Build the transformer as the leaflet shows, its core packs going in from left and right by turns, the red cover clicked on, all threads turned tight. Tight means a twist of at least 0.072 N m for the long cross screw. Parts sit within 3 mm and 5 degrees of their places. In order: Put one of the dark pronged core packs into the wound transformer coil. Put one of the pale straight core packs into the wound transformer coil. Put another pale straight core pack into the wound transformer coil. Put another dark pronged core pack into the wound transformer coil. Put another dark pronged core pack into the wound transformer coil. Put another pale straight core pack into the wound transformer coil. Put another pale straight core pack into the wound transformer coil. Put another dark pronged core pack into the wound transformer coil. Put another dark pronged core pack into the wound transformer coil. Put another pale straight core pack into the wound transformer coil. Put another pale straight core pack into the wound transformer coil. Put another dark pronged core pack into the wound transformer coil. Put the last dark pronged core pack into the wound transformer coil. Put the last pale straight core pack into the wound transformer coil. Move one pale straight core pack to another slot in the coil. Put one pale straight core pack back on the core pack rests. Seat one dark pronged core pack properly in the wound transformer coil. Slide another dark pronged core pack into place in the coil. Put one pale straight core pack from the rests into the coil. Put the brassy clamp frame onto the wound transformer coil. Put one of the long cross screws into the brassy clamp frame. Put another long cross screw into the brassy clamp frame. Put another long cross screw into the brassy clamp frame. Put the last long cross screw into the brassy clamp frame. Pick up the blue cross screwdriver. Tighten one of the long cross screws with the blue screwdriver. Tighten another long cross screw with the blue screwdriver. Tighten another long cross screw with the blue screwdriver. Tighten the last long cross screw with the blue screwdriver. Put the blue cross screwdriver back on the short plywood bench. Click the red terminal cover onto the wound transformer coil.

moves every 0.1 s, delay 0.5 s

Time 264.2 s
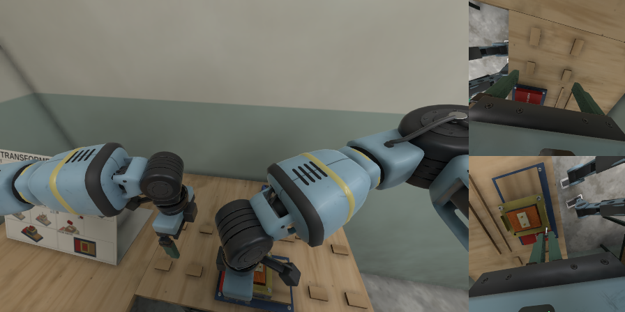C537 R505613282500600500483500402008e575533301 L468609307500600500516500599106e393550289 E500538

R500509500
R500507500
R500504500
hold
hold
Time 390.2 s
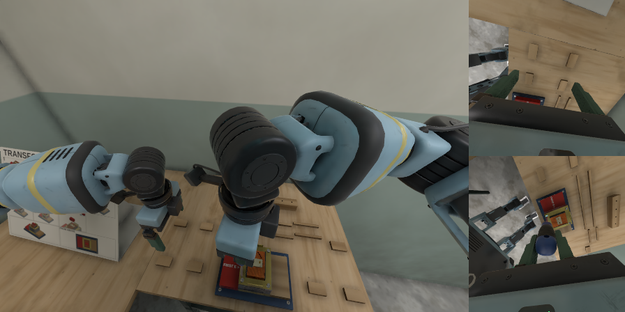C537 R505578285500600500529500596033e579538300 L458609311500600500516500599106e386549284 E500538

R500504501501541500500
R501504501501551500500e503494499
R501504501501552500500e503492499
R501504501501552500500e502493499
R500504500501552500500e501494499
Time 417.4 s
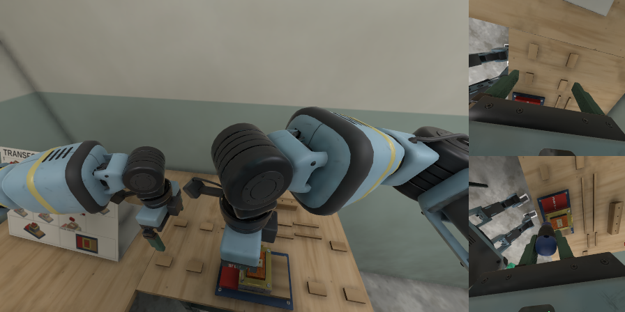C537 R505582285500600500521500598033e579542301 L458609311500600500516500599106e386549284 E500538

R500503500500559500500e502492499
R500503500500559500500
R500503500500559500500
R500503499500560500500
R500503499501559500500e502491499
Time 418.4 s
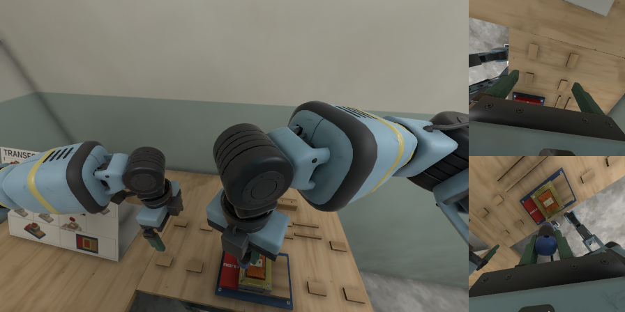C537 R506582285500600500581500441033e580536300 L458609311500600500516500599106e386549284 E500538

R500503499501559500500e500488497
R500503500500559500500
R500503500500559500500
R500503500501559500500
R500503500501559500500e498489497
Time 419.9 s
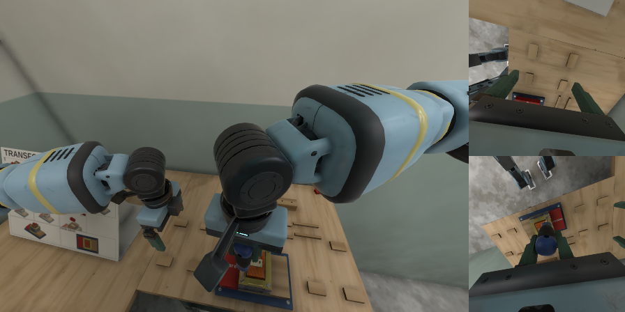C537 R506582284500600500403500523033e581519296 L458610311500600500516500599106e386549284 E500538

R501500500500442500500
R500500500499443500500
R500500500499442500500e499510502
R500500500500443500500
R500500500500443500500
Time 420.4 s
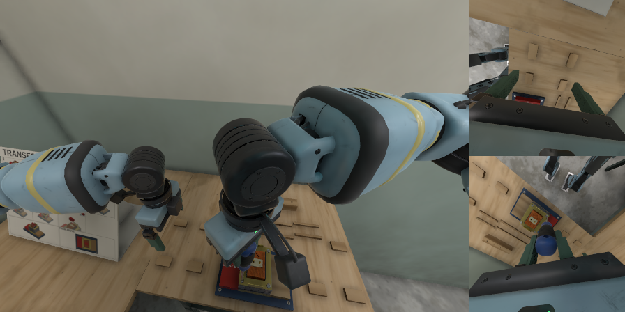C537 R506581284500600500432500427033e581525297 L458609311500600500516500599106e386549283 E500538

R500501500500442500500e499510502
R500500501500442500500
R500500500500442500500
R499500500499442500500
R499500500499441500500e498507501
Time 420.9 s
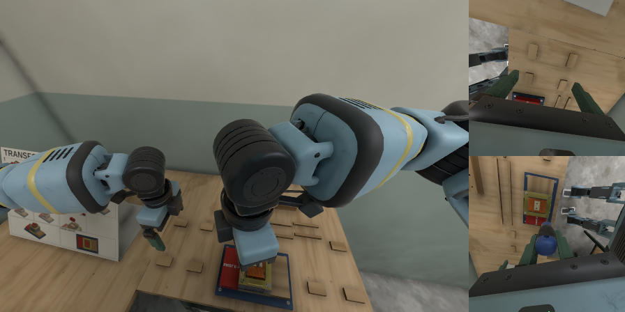C537 R506581285500600500533500406033e581531299 L458609311500600500516500599106e386549284 E500538

R499499500500442500500
R500500500500442500500
R500500500499443500500
R500500500499442500500e499507501
R500500500500442500500
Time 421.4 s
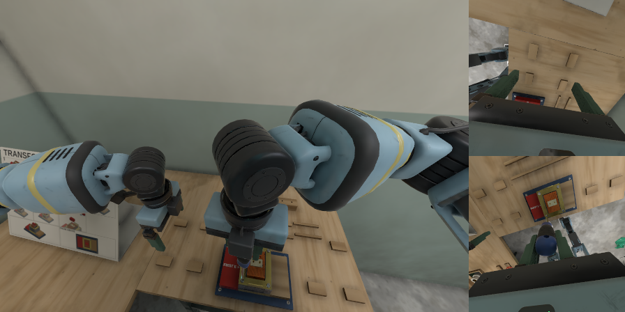C537 R506581285500600500599500486033e580537300 L458609311500600500516500599106e386549284 E500538

R500500500500447500500
R500503500500467500500e501502500
R500507500499488500500e503497499
R500505500e501496499
R500503500500500500500
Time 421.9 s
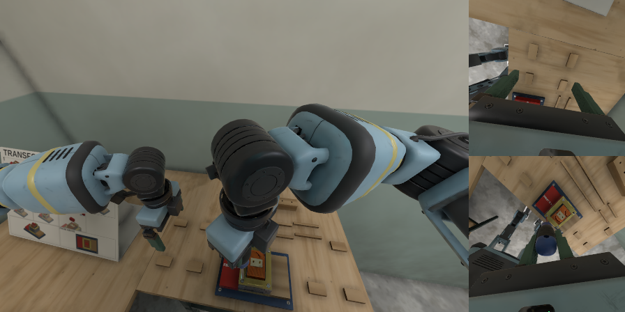C537 R506581285500600500558500582033e579541301 L458609311500600500516500599106e386549284 E500538

hold
hold
R500502500500525500500
R500502500501549500500
R501502500501557500500
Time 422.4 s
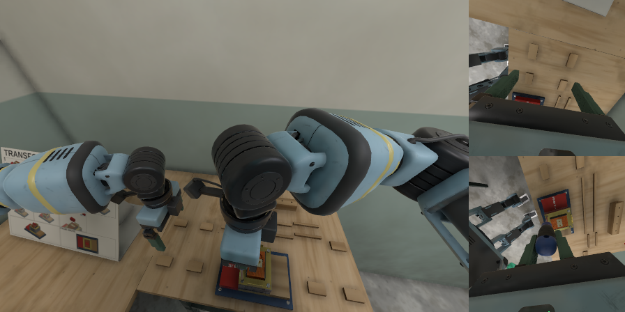C537 R505583285500600500521500598033e579542301 L458609311500600500516500599106e386549284 E500538

R501502500500558500500e503492499
R501502500500559500500
R500502500500559500500
R500502500501559500500
R500502499501559500500e501491499
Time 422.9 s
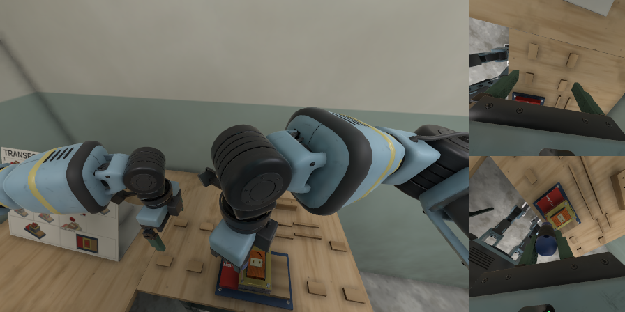C537 R505583285500600500562500579033e579541301 L458609311500600500516500599106e386549284 E500538

R500502500500559500500
R500502500500559500500
R500502500500558500500e501490498
R500502499501559500500
R500502499501559500500
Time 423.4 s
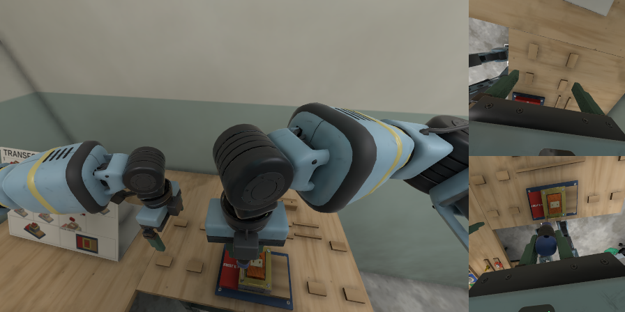C537 R506583285500600500598500482033e580537300 L458609311500600500516500599106e386549284 E500538

R500502500500559500500e501490498
R500502500500560500500
R500503500501559500500
R500503500501558500500
R500503500501559500500e500488497
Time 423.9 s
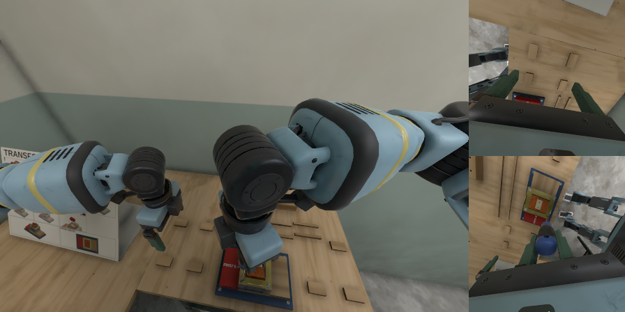C537 R506583285500600500529500404033e581532299 L458609311500600500516500599106e386549284 E500538

R500503500500560500500
R500503500501560500500
R500503500501560500500e499487497
R500503501501556500500
R500503501500535500500
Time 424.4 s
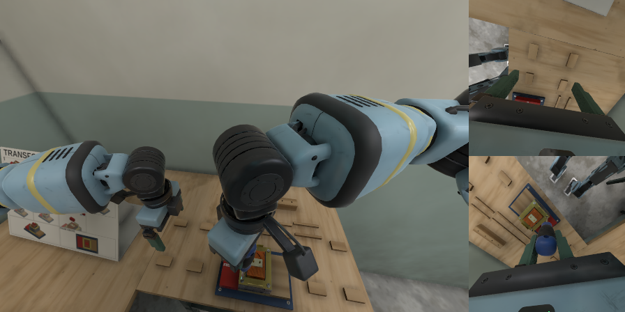C537 R506583284500600500429500429033e581526298 L458609311500600500516500599106e386549284 E500538

R500502500500512500500
R500499500500504500500
R500495500500501500500
R500494500500481500500
R500495500500457500500e501506502
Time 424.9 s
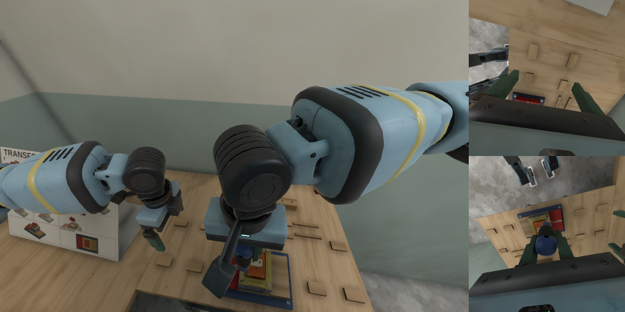C537 R505583284500600500402500522033e581520296 L458609311500600500516500599106e386549284 E500538

R500500500499445500500e500510503
R501500500499443500500
R500499500499442500500
R500500500500442500500
R500500500500442500500e500511503
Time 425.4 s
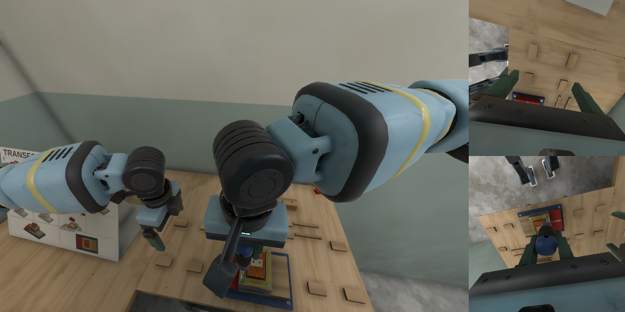C537 R505581284500600500400500505033e581519296 L458609311500600500516500599106e386549284 E500538

R501500500499442500500
R500500500499442500500
R500500500500442500500e499509502
R500500500500442500500
R500500500500442500500
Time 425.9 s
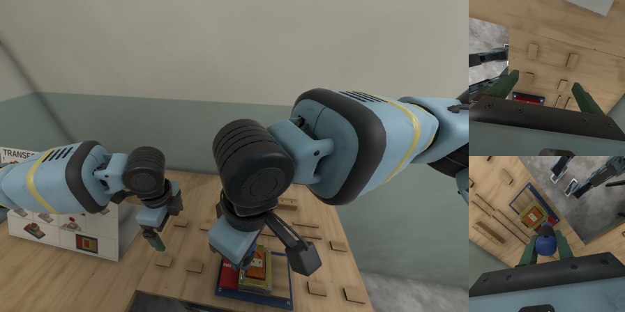C537 R505581284500600500449500414033e581526298 L458609311500600500516500599106e386549284 E500538

R500500500499443500500e500510502
R500500500499442500500
R499500500500443500500
R499500500500443500500e498507501
R499500500500442500500
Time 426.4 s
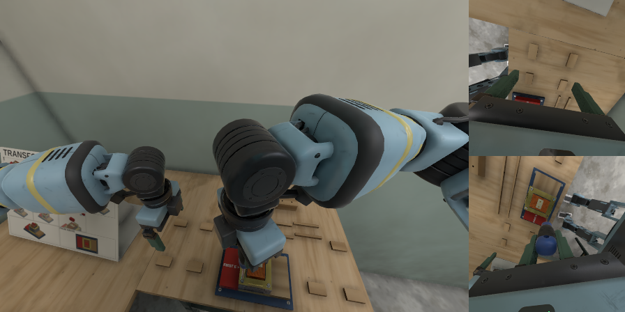C537 R506581284500600500553500415033e581532299 L458609311500600500516500599106e386549284 E500538

R500500500499442500500
R500500500499442500500
R500499501500442501500e499505500
R500500500500443500500
R500501500499447500500
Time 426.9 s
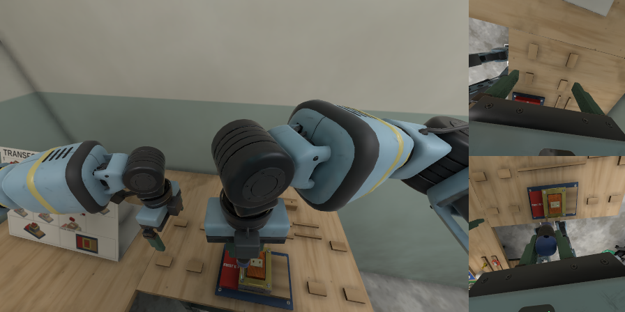C537 R506581285500600500600500508033e580538300 L458609311500600500516500599106e386549284 E500538

R499504500499466500500e499502500
R500507500500488500500e502497500
R500505500e502497500
hold
R500502500
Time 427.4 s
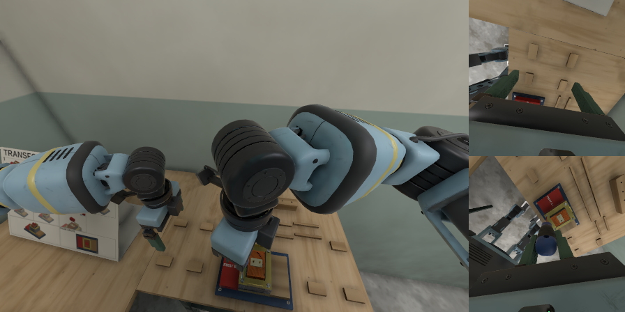C537 R505581285500600500540500592033e579542301 L458609311500600500516500599106e386549284 E500538

hold
R500502500500503500500
R500502500500519500500
R500502500500536500500
R501502500500544500500
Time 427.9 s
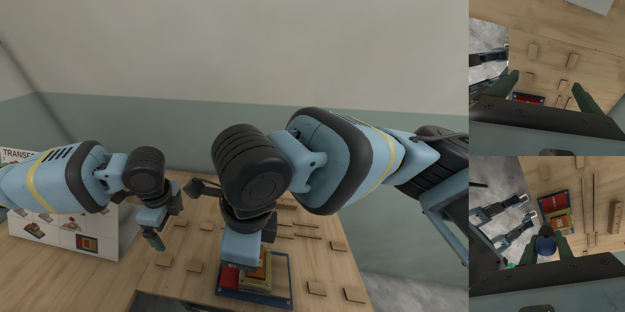C537 R505582285500600500521500598033e579541301 L458609311500600500516500599106e386549284 E500538

R501502500500547500500
R501502500500547500500e503494499
R500502500500548500500
R500502500500548500500
R501502500500545500500
R501502500500529500500
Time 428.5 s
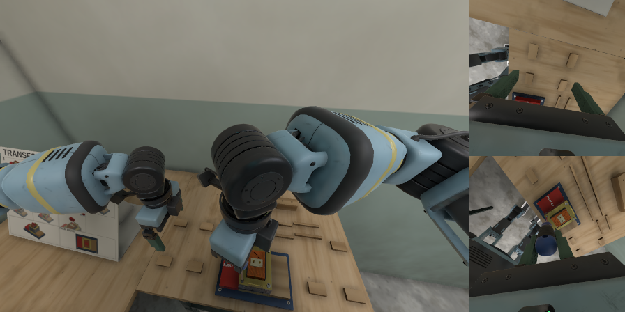C537 R505582285500600500559500581032e579541300 L458609311500600500516500599106e386549284 E500538

R500502500500514499500
hold
hold
R501502500500501500500
R501500500500498500500
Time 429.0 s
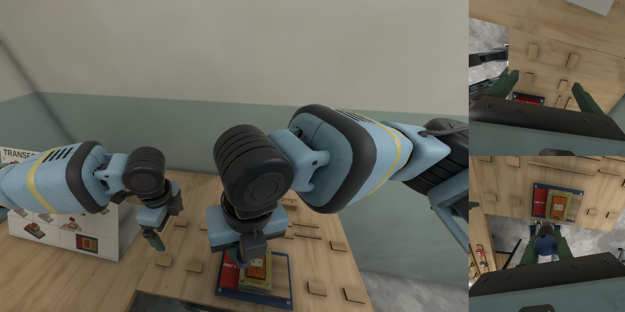C537 R506583285499600500599501514031e580538300 L458609311500600500516500599106e386549284 E500538

R501492500500498500500e500492499
R501483502500497499500
R501485510500487499500
R502495518500475500500
R504500522499470500500
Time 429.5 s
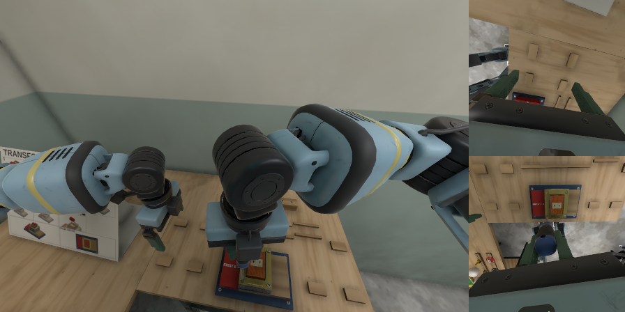C537 R505583285500600500600500505031e580538300 L458609311500600500516500599106e386549284 E500538

R504501523500470500500
R503500522500469500500e506502499
R503500522500469500500e508490497
R504500522500469500500e507490497
R504501520500472500500
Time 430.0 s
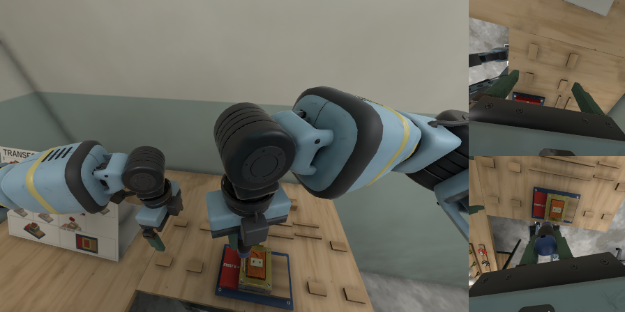C537 R506578289500600500596500527031e581536300 L458609311500600500516500599106e386549284 E500538

R502501513500482500500
hold
hold
hold
hold
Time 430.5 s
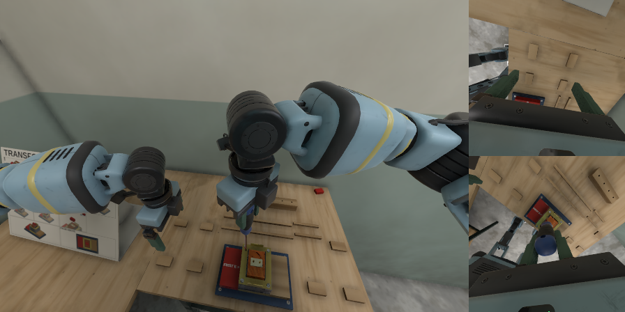C537 R508578301500600500566500575031e584536299 L458609311500600500516500599106e386549284 E500538

hold
R499504500
R498508500
R499510500
R500509500500503501500
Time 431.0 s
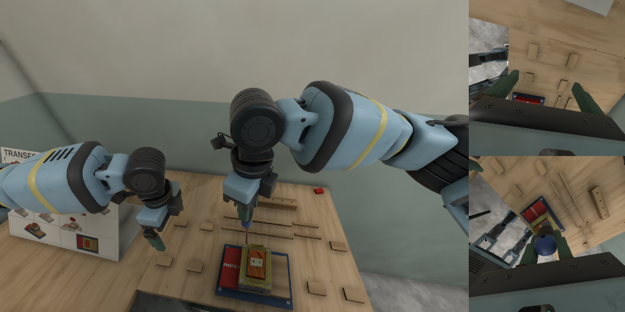C537 R509579304500600500553500585031e584537299 L458609311500600500516500599106e386549284 E500538

R501505500500522501500
R500504501500541500500
R500504501500550500500e500496500
R500504500500552500500e501493499
R500504500500553500500e501495499
R500504500500553500500e502495499
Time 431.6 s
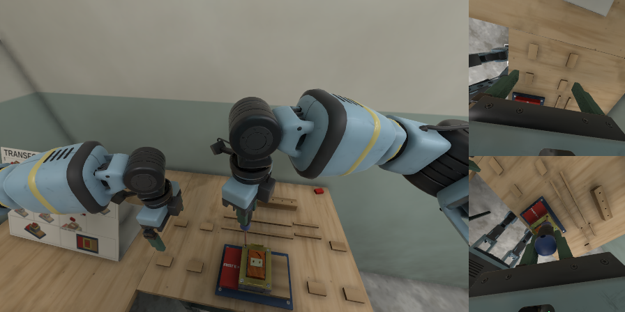C537 R508582304500600500555500584031e584539299 L458609311500600500516500599106e386549284 E500538

R500504500500553500500
R500504499500549500500
R500504499500531500500
hold
hold
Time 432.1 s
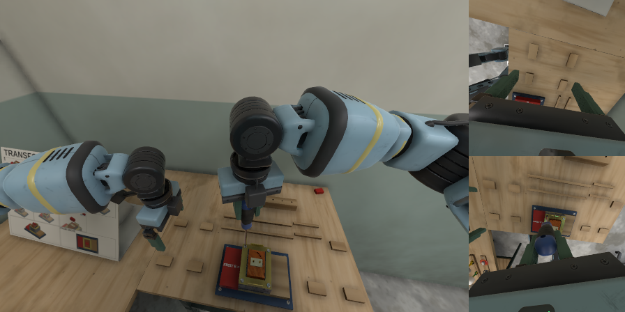C537 R508582305500600500599500511031e585536299 L458609312500600500516500599106e386549284 E500538

hold
R500503500499522500500
R500502500500544500500e501495499
R500502500500552500500
R500502499500553501500
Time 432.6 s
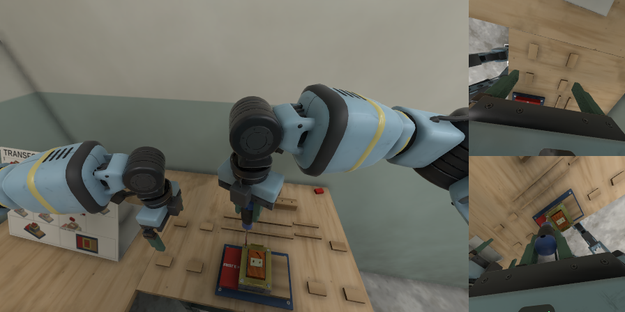C537 R509582305500600501585500447031e585534299 L458609311500600500516500599106e386549284 E500538

R500502499500552501500e502492498
R500502499500552501500
R500502499500553500500
R499501499500553500500
R499501499500552500500e501492498
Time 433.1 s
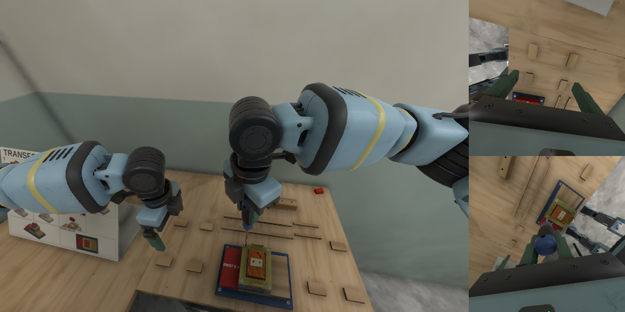C537 R509582305501600500539500408031e585532298 L458609311500600500516500599106e386549284 E500538

R499501500500552501500
R499502500500551501500
R499502500500552501500e500492498
R499502499501552501500
R499502500501552501500
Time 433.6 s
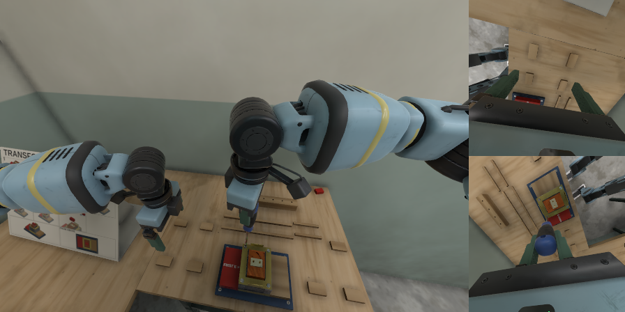C537 R509582304501600501453501412031e585528298 L458609311500600500516500599106e386549284 E500538

R499502500500551501500
R499501501500548501500e499492498
R499497500500531501500
R499494500500507501500
R500494500500477501500
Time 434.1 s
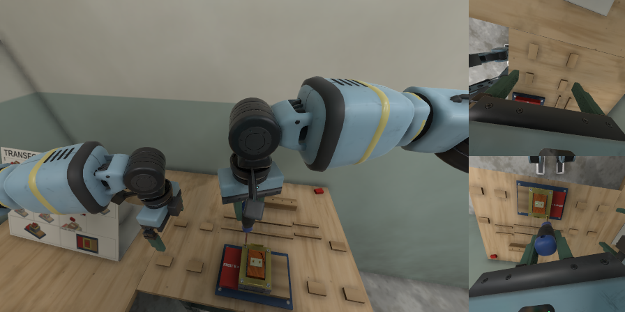C537 R509582304501600500400501491031e584523297 L458610311500600500516500599106e386549284 E500538

R501498500500454500500e501507502
R500500500500445500500
R500499500500442500500e499510503
R500499500500442500500
R501500500499442500500e500508502
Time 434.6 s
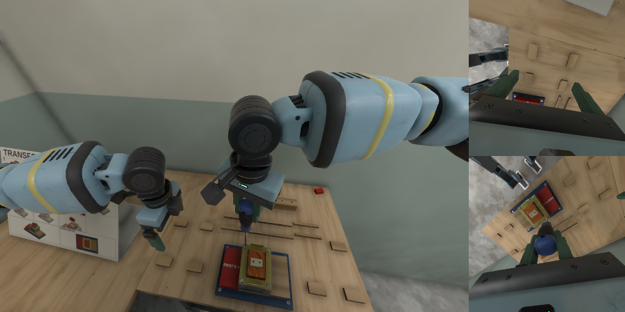C537 R508581304500600499414500551031e584520295 L458609311500600500516500599106e386549284 E500538

R501501500499443500500
R500500501500443500500
R500500501500442500500e499508502
R499499500500443500500
R499500500499442500500
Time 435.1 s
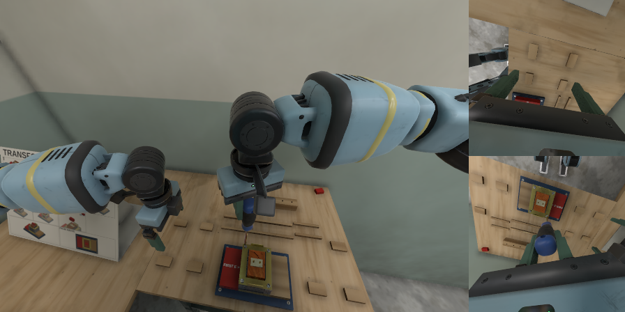C537 R509580304500600500410500457031e585525297 L458609311500600500516500599106e386549284 E500538

R500501500499442500500e498509502
R500500501500443500500
R500499500500443500500e500505501
R500500500500442500500
R499500500499442500500
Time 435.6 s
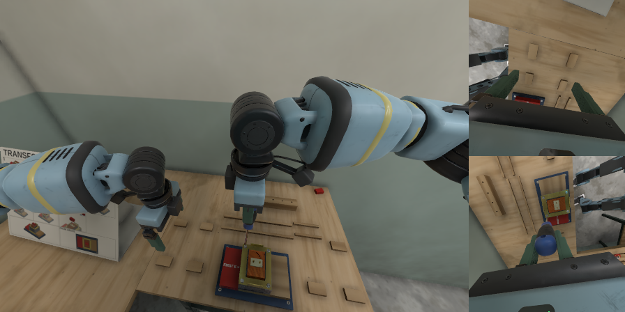C537 R509580304500600500496500400031e585530298 L458609311500600500516500599106e386549284 E500538

R499500500499443500500e499506501
R500500500500442500500
R500500500500442501500
R500500500499442500500e499505501
R500500500499442500500
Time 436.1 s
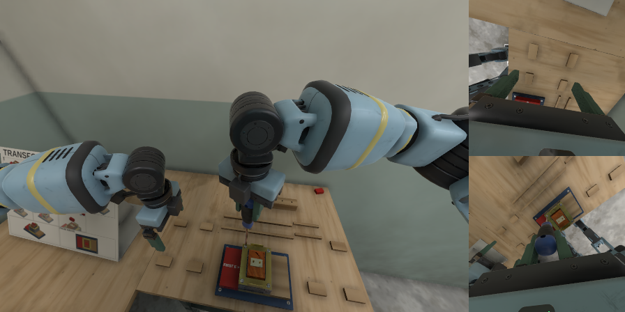C537 R509580305500600500587500451031e585534299 L458609311500600500516500599106e386549284 E500538

R499500499500447500500
R499504500500466500500
R500507500500488500500
R500505500
R500502500
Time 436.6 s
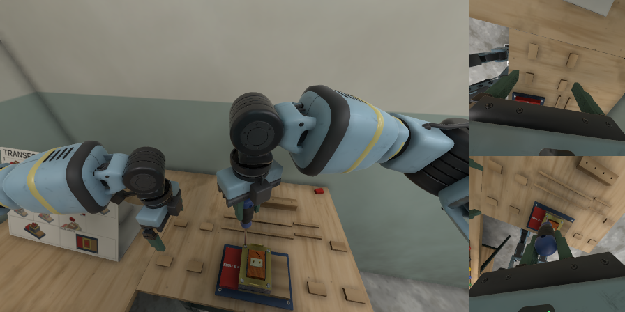C537 R508580305500600500584500555031e584538299 L458609311500600500516500599106e386549284 E500538

hold
hold
R500502501500524500500e502496499
R500502501500549500500
R500502500501558500500
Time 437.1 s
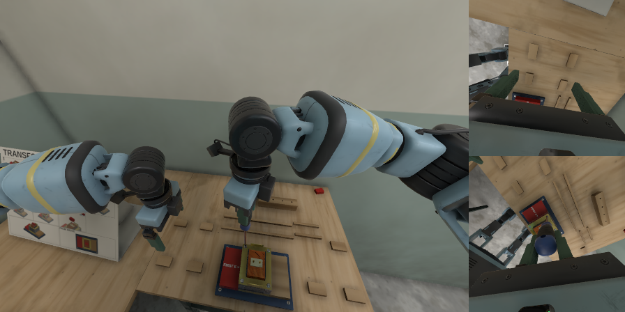C537 R508582304500600500546500589031e583540300 L458609311500600500516500599106e386549284 E500538

R500502500501559500500e503494499
R500502500500559500500
R501502500500558501500
R500502500500558500500e503494499
R500502500500558500500
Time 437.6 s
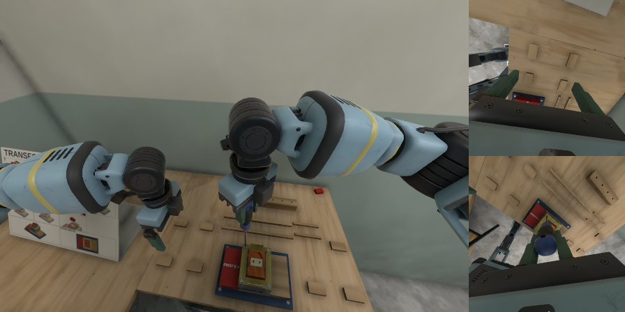C537 R508582305500600500580500559031e584539300 L458609311500600500516500599106e386549284 E500538

R500502499500558500500
R500502499501558500500
R500502499500559501500e501495499
R500502499500559501500
R500502499500559501500e502492498
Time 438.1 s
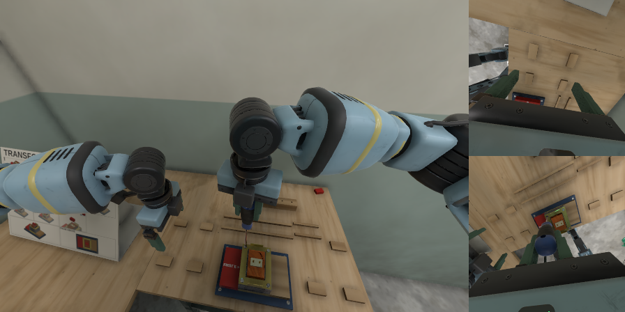C537 R509582305500600500590500456031e584536299 L458609311500600500516500599106e386549284 E500538

R499503499500558500500
R499503500500558500500
R499502499501558501500
R499503499501558501500e502492498
R499503500501558501500
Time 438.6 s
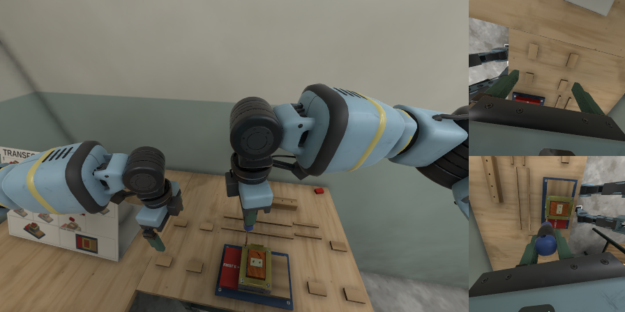C537 R509582304501600500502500400031e585533298 L458609311500600500516500599106e386549284 E500538

R499503500500558501500
R499503500501559501500e500492498
R499503500501559501500
R499502500501554500500
R499498501500535500500
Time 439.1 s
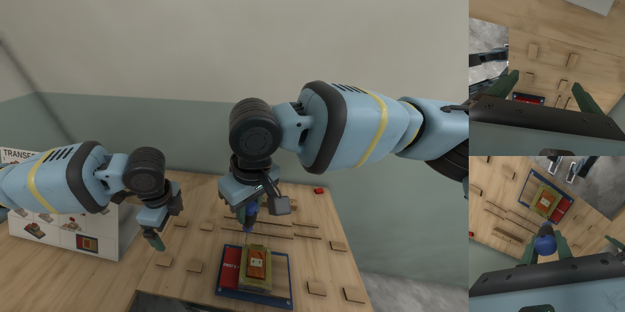C537 R509582304501600500413501452031e585528298 L458609311500600500516500599106e386549284 E500538

R500495501500509501500e500494498
R500495500500478501500e501498499
R501497499500454500500e502505501
R501500500500444500500
R500500501499442500500
